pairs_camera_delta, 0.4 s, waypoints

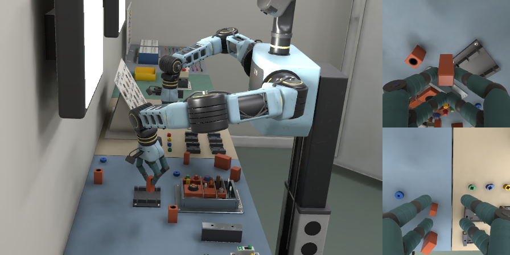R -90 -31 1930, -6 93 36, -5 -36 93, 37, tips 19 -27 131, 19 27 131, -19 27 131, -19 -27 131. L -116 154 1545, 10 84 53, -75 -28 60, 13, tips 19 14 131, 19 -15 131, -19 -5 127, -19 6 127. Base. Camera 1722, 6 -93 -36

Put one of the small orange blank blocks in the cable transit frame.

R: position x=+0 y=+0 z=+0 rotation rx=-0.1 ry=+0.0 rz=+0.0 grip=-1 thumb thumb_x=+0 thumb_y=+0 thumb_z=+0 index index_x=+0 index_y=+0 index_z=+0 middle middle_x=+0 middle_y=-1 middle_z=-1 ring ring_x=+0 ring_y=+0 ring_z=-1 | L: position x=+130 y=-23 z=+84 rotation rx=-1.8 ry=+29.4 rz=+10.7 grip=-13 thumb thumb_x=+0 thumb_y=-16 thumb_z=-6 index index_x=+0 index_y=+23 index_z=-11 middle middle_x=+0 middle_y=+13 middle_z=-7 ring ring_x=+0 ring_y=-12 ring_z=-7 | base forward=+0 left=+0 turn_left=+0.0
